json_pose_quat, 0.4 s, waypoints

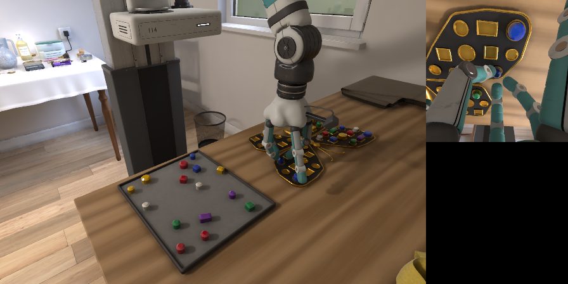R 608 54 37, 0 0 -100, -74 -67 0, 18, tips 0 -16 147, 110 -36 132, 10 14 147, -10 13 147, -112 -37 130. Camera 931 -385 385, -70 50 -52, 59 81 -2
{"arm": {"position": [0.608, 0.054, 0.037], "rotation": [0.001, -0.914, 0.406, -0.001], "gripper": 0.018, "thumb": [0.000, -0.016, 0.147], "index": [0.110, -0.036, 0.132], "middle": [0.010, 0.014, 0.147], "ring": [-0.010, 0.013, 0.147], "little": [-0.112, -0.037, 0.130]}}

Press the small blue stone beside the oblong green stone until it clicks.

{"arm": {"position": [0.609, 0.055, 0.040], "rotation": [0.001, -0.914, 0.406, 0.000], "gripper": 0.002, "thumb": [0.000, -0.009, 0.146], "index": [0.113, -0.037, 0.129], "middle": [0.006, 0.007, 0.147], "ring": [-0.005, 0.006, 0.146], "little": [-0.112, -0.037, 0.129]}}
